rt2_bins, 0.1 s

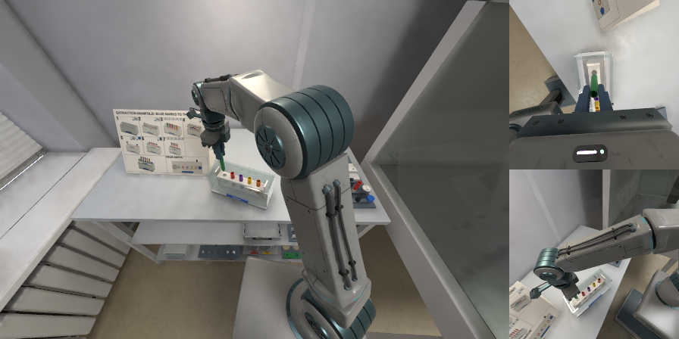R 442 372 211, 0 0 -100, 98 -18 0, 15. Base. Camera 2 165 640, 66 12 -74, 17 -98 0

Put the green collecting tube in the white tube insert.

0 128 128 126 128 128 128 255 128 128 128
